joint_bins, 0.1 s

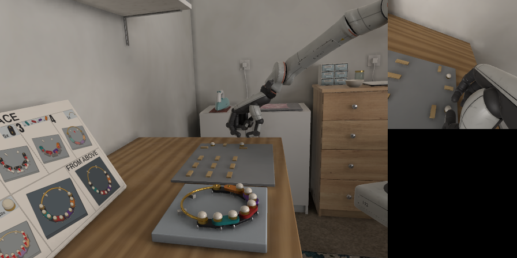R joints 60 5 115 31 37 -52, 432 -423 41, 14 15 -98, 73 -68 0, 9, tips 25 45 154, 25 89 157, 9 62 105, -14 57 94, -31 55 84. Torso joints 343. Base. Camera 812 626 334, -17 -96 -22, -98 18 -6

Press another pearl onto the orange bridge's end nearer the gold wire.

128 128 128 128 128 128 17 128 128 128 128 128 128 128 128 128 128 128 128 128 128 128 128 128 128 128
